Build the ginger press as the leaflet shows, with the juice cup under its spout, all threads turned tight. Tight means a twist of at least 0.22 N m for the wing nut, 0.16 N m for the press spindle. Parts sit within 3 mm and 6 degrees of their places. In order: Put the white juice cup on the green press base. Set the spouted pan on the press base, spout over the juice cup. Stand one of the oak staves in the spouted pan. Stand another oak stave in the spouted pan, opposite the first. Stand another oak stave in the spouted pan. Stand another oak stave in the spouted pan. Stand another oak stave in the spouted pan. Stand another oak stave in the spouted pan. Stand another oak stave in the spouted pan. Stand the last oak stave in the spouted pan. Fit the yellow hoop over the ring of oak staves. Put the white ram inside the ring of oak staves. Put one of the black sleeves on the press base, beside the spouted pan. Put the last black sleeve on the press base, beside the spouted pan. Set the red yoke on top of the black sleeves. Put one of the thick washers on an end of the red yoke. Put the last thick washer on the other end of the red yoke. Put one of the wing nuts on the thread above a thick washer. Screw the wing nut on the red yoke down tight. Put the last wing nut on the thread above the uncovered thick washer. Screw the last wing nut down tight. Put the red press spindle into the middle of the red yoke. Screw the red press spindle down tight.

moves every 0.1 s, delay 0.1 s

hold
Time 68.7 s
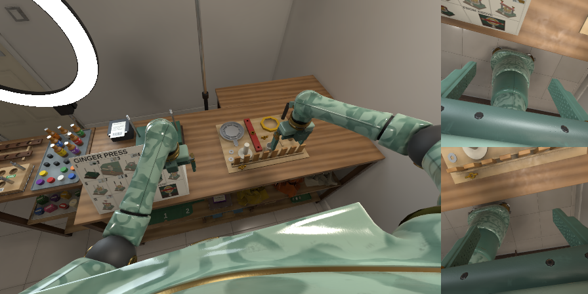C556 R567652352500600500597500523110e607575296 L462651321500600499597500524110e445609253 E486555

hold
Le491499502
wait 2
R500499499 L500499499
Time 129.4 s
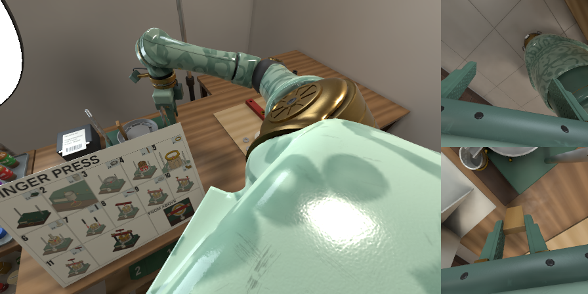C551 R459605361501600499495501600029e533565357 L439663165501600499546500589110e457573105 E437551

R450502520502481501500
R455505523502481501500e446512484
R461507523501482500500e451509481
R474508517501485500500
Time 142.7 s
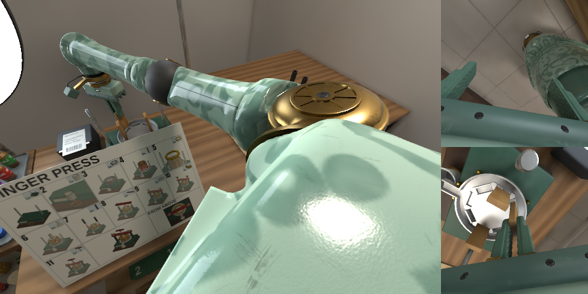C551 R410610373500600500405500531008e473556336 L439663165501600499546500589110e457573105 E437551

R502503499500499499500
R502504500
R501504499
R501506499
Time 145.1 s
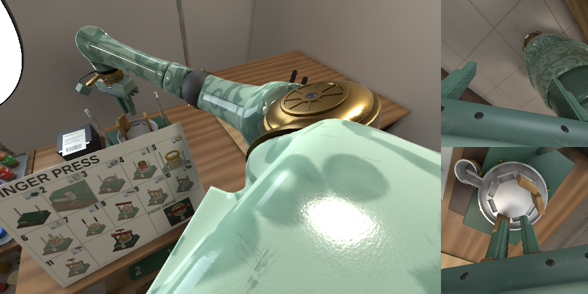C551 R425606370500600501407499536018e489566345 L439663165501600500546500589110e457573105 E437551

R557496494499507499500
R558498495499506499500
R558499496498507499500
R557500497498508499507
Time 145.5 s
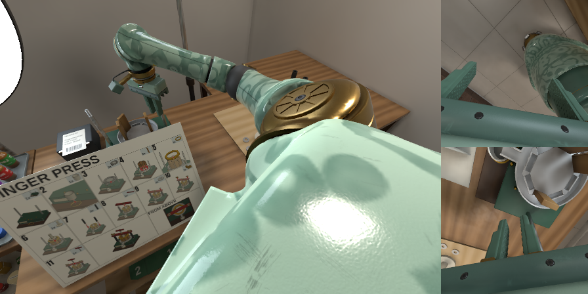C551 R450604368500600501411499546018e516568355 L439663165501600500546500589110e457573105 E437551

R557502499499508499500
R557503500499508500500
R558504501499508500500
R558505502499508499500
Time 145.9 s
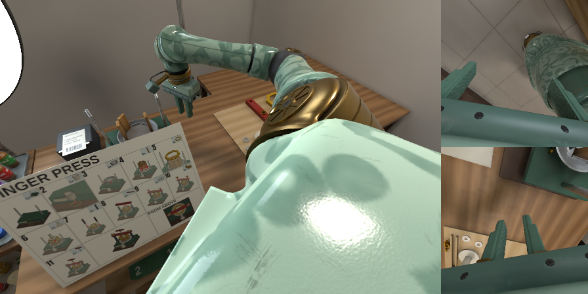C551 R474605368500600501417499556025e543559357 L439663165501600500546500589110e457573105 E437551

R556505503499508499500
R554506505500508500500
R555507506500509501500
R557507507500509500500
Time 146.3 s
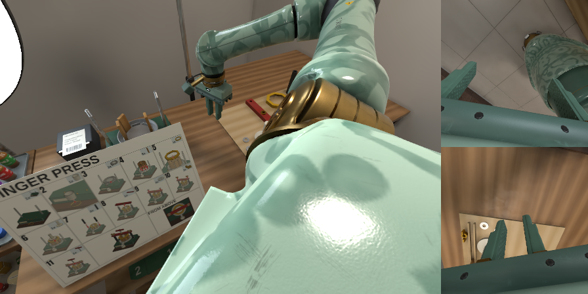C551 R499608369500600501425500566025e562528352 L439663165501600500546500589110e457573105 E437551

R557508507500508500500
R556509506499508500500
R555509506499508500500
R555509506500508499500
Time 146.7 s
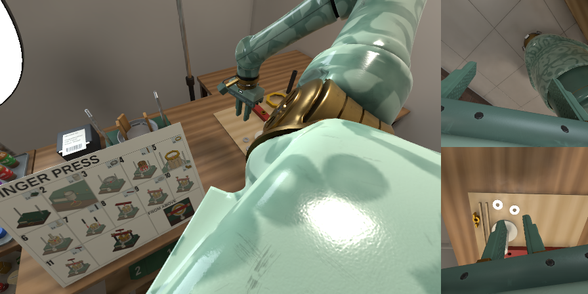C551 R523612371500600500434500575025e569511342 L439663165501600500546500589110e456573105 E437551

R555509506500507499500
R556509506500507500500
R556509504500507500500
R555509504500507499500
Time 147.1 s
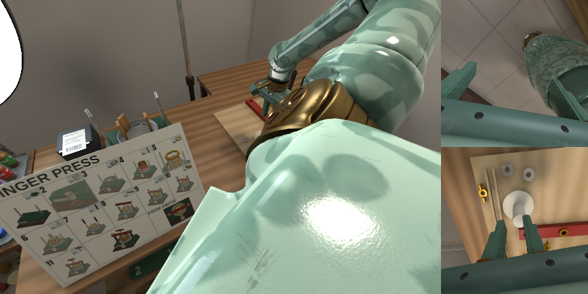C551 R548616374499600500443500582025e576508335 L439663165501600500546500589110e457573105 E437551

R554509504500507499500
R550508503500506499500
R537507501500505499500
R522507500500504500500
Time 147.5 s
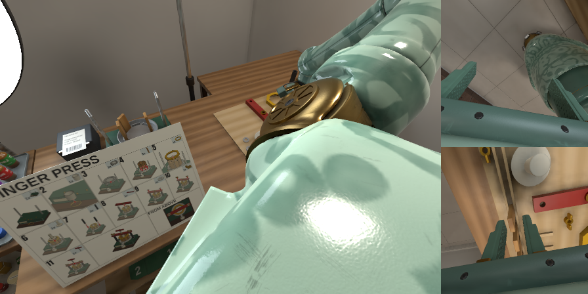C551 R570620375500600500451500587025e582510329 L439663165501600500546500589110e456573105 E437551

R510507501
R503507501
R500505500
hold
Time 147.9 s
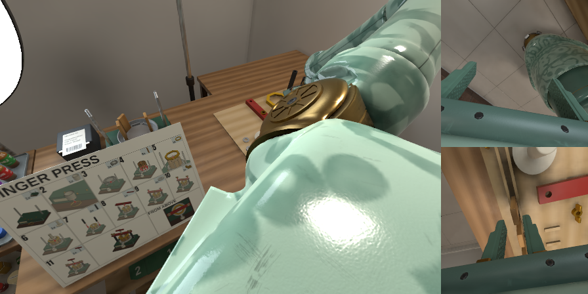C551 R574624375500600500453500588025e584513329 L439663165501600499546500589110e456573105 E437551

hold
hold
R499505500
R499512501
R500517501
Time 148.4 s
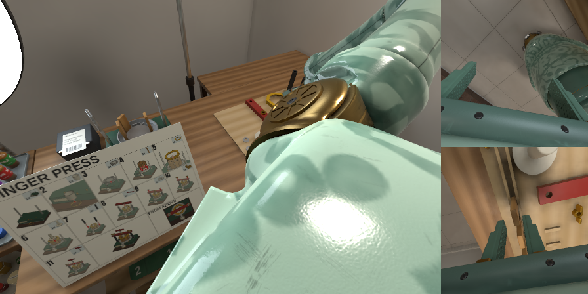C551 R574625375500600500453500588025e584514330 L439663165501600500546500589110e456573105 E437551

R500518500
R500514500500501499500
R500509500
R500504500
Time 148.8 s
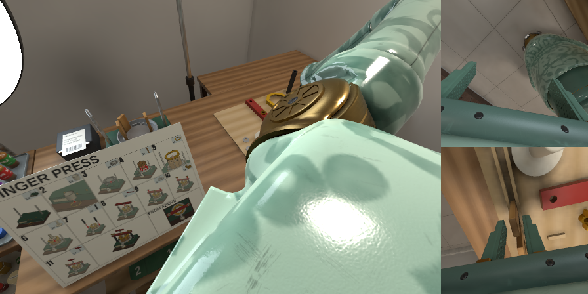C551 R574632375500600500454500589025e582518333 L439663165501600500546500589110e456573105 E437551

R500501500
hold
R500500500500500500474
hold
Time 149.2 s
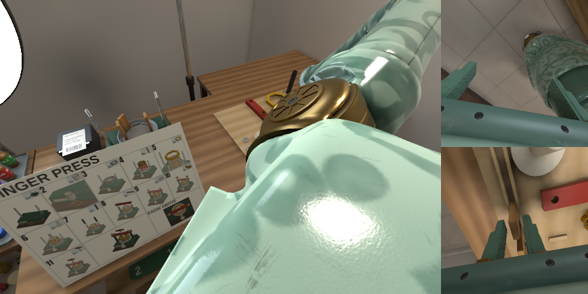C551 R574633375501600500454500589025e582519334 L439663165501600499546500589110e456573105 E437551

hold
hold
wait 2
Re504502497
Re510506492
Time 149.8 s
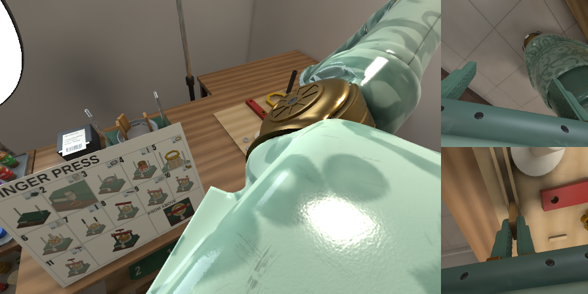C551 R574633376501600500454500589008e582519334 L439663165501600499546500589110e456573105 E437551

Re513509489
R500500499e514511488
Re514512487
Re513514488
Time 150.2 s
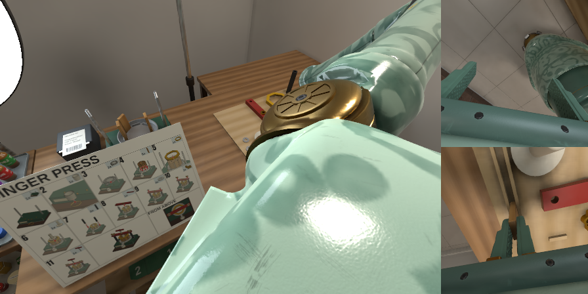C551 R574633376500600500454500589008e587523330 L439663165501600499546500589110e457573105 E437551

R500495500e511510488
R500486500
R497475501
R491465503
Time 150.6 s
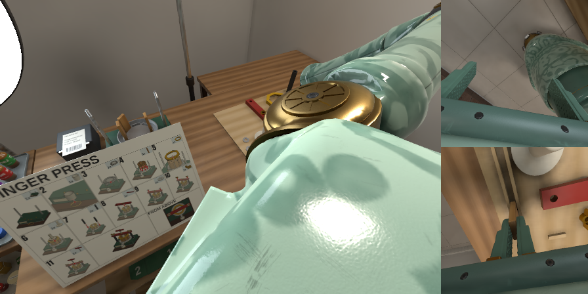C551 R574630375501600500454500589008e592526325 L439663165501600499546500589110e456573105 E437551

R482461506
R472462511
R464465515
R458470516
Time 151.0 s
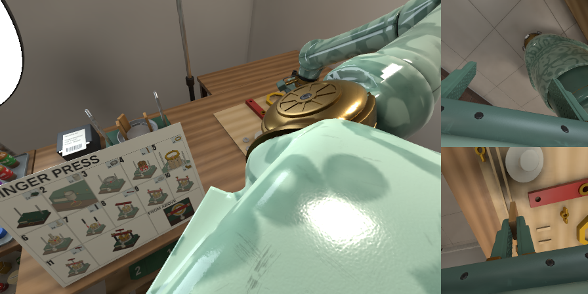C551 R566614379501600500454500589008e590518324 L439663165501600499546500589110e456573105 E437551

R454474516500500501500e486498517
R452477515e485502519
R451479515e482504522
R450482514e480506524
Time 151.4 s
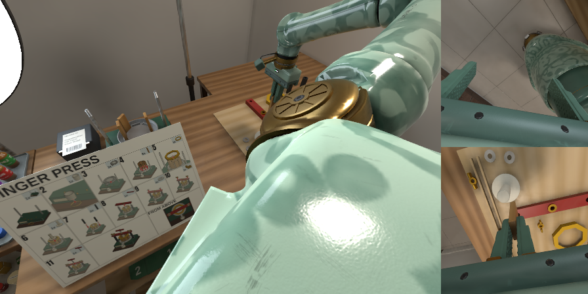C551 R547602385500600500454500589008e584516331 L439663165501600499546500589110e456573105 E437551

R450484513e478510525
R449486512e477515525
R448487511
R447488510
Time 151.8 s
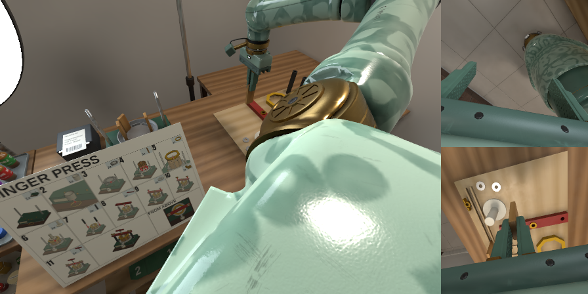C551 R525595391500600500454500589008e574521342 L439663165501600499546500589110e457573105 E437551

R447490508
R447492506
R446493505
R446494504e449552517
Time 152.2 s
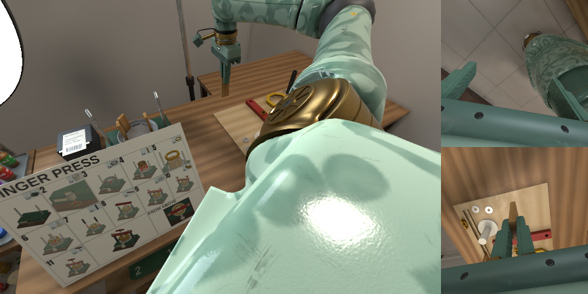C551 R502591395500600499454501589008e561536353 L439663165501600499546500589110e457573105 E437551

R445496502e445536512
R444496499
R444497496
R445499495
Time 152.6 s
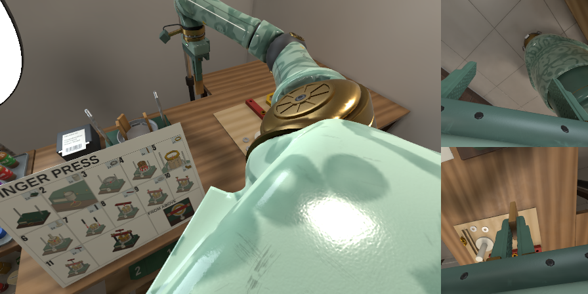C551 R478589396500600499454501589008e537553359 L439663165501600499546500589110e457573105 E437551

R446501493
R446503491
R447505489
R448508487
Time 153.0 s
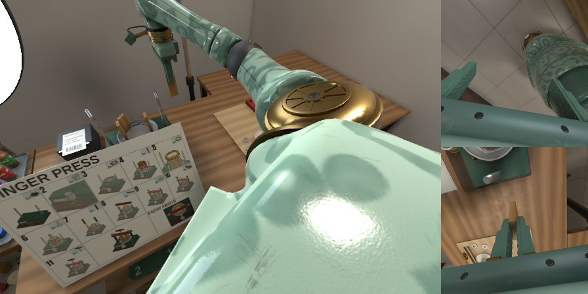C551 R454589393501600499454501589008e513556358 L439663165501600499546500589110e457573105 E437551

R449510485
R450513483
R453518482
R458523482
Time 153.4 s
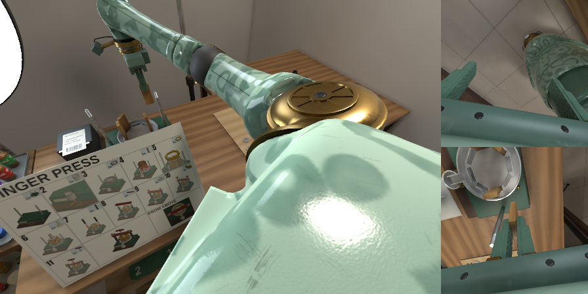C551 R432594387501600499454501589008e492555350 L439663165501600499546500589110e457573105 E437551

R467525485
R478525491
R489522496
R496516500
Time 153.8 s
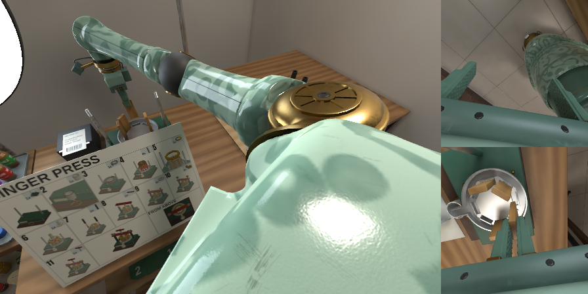C551 R417606380501600499454501589008e478555341 L439663165501600499546500589110e457573105 E437551

R499510501
hold
hold
hold
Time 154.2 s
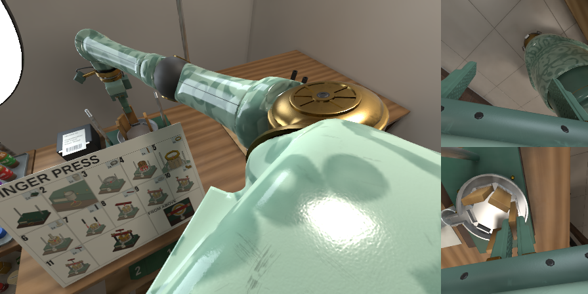C551 R416611379500600500454500589008e476556339 L439663165501600499546500589110e457573105 E437551

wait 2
R501501500
R501503500
R501504500500499500500
R501504500
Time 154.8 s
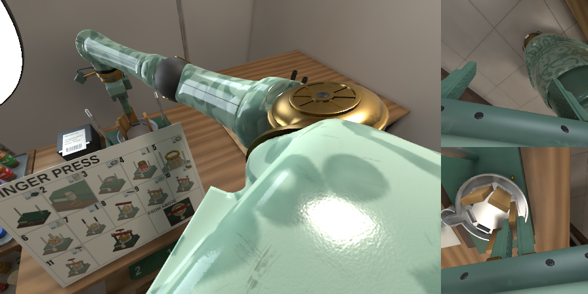C551 R416611379500600500454500589008e477557340 L439663165501600499546500589110e457573105 E437551

R501505500
R501505500
R500505500
R500505500
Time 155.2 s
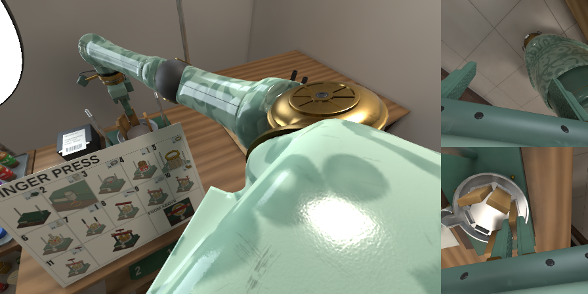C551 R416614379500600500453500589008e477558340 L439663165501600499546500589110e457573105 E437551

R500504500
R501505500
R500504500
hold
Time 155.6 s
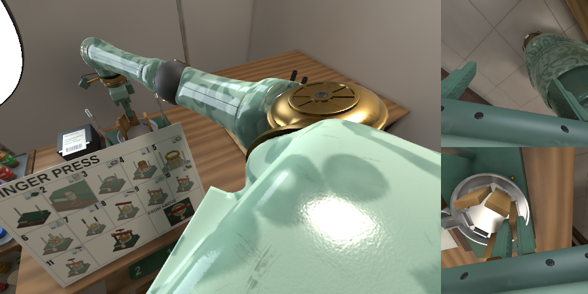C551 R416616380500600500453500589008e476558339 L439663165501600499546500589110e457573105 E437551

R500500499
hold
hold
R501500500500500500510
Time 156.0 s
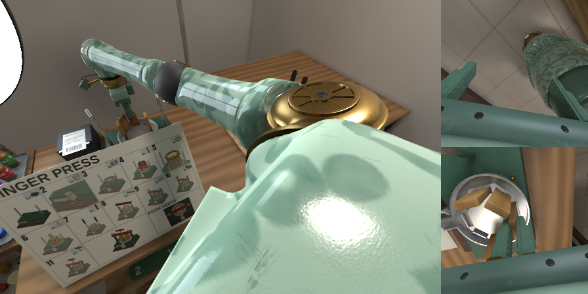C551 R416616379500600500453500588008e476558339 L439663165501600499546500589110e457573105 E437551

hold
R500500500
hold
R500495500
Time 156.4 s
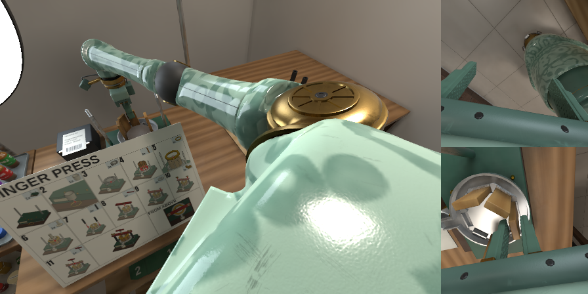C551 R416616379500600500453500589018e476558339 L439663165501600499546500589110e457573105 E437551

R500487500
R503481501
R507480505
R517483513
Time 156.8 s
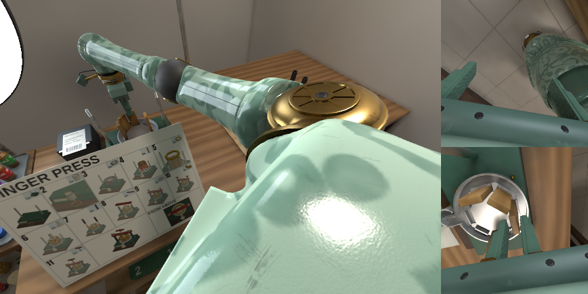C551 R417612380500600500453500588018e477557340 L439663165501600500546500589110e457573105 E437551

R531485521
R542488525
R548489525
R551491522
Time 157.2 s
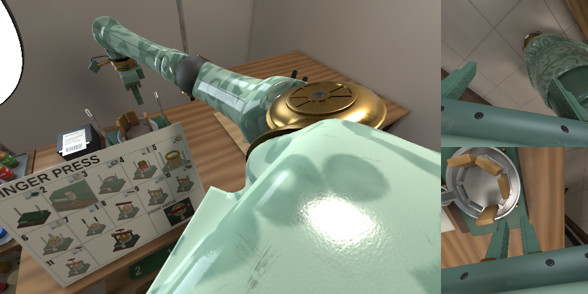C551 R429605388500600501453500588018e489559348 L439663165501600500546500589110e457573105 E437551

R552493518
R554495515
R555497512
R556498508499500500507
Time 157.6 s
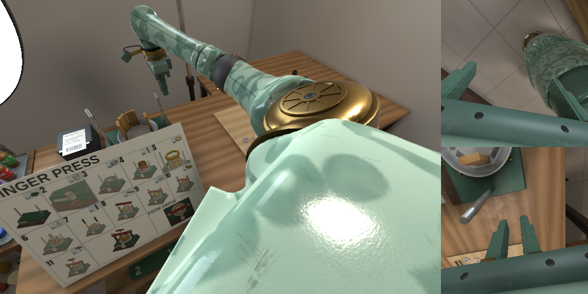C551 R452602396500600501453499588018e510562356 L439663165501600500546500589110e457573105 E437551

R557500504
R557502501
R556503499
R556504496
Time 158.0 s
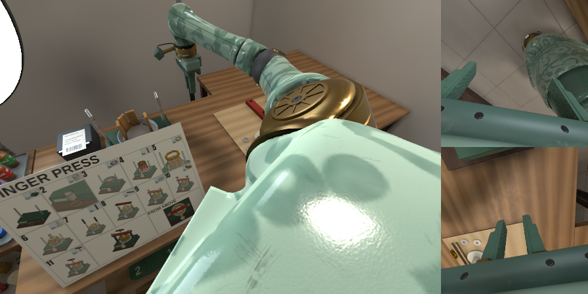C551 R476602398500600501453499588025e536559358 L439663165501600500546500589110e456573105 E437551

R556505494
R555506492
R554507491
R554507490
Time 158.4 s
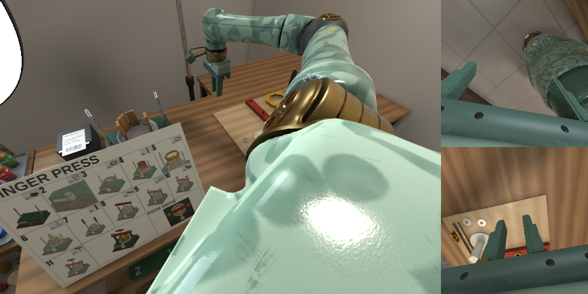C551 R500604395500600500453500588025e559538354 L439663165501600499546500589110e456573105 E437551

R556508489
R556509489
R555510488
R554511487
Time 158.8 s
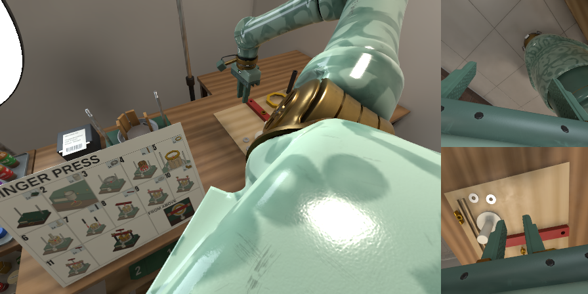C551 R524608391500600500453500589025e568516345 L439663165501600500546500589110e456573105 E437551

R554511487
R554511488
R554511489
R555512490
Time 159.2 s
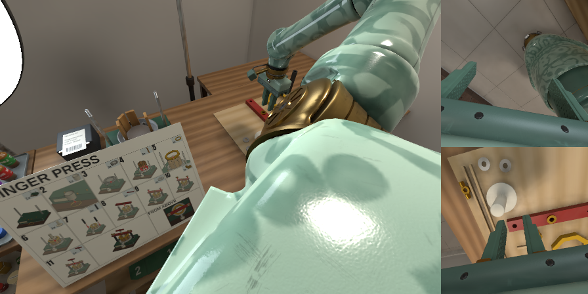C551 R548613385500600500453500589025e575511337 L439663165501600500546500589110e456573105 E437551

R555512491
R553511494
R551511497
R543510499
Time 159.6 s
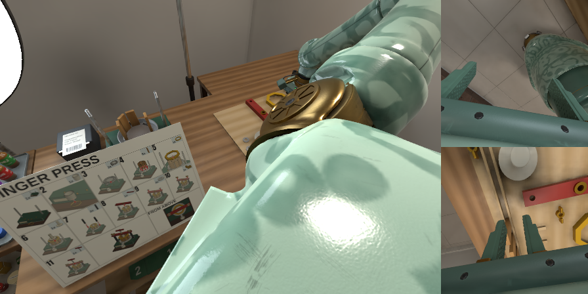C551 R572618381499600500454500589025e583513330 L439663165501600500546500589110e456573105 E437551

R528508501
R514507502
R504508501
R501506500
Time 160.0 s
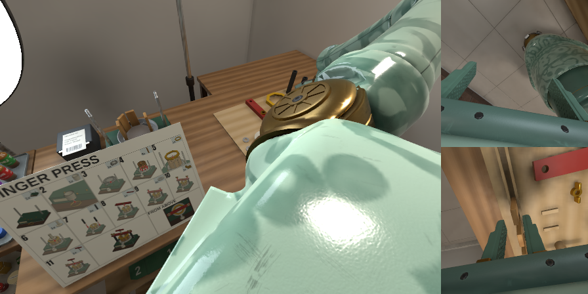C551 R585622381500600500453500589025e587518328 L439663165501600500546500589110e456573105 E437551

R500503500
hold
hold
R499505500
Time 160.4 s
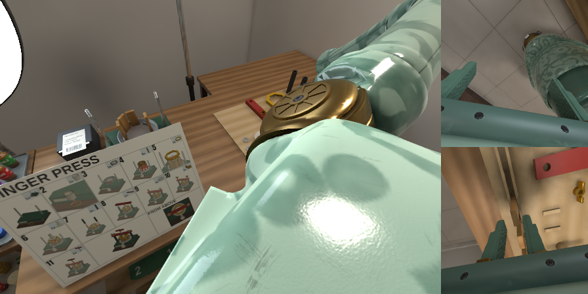C551 R585624381500600500453500589025e587519329 L439663165501600499546500589110e456573105 E437551

R500512500
R500516501500501500500
R500517501
R499514500
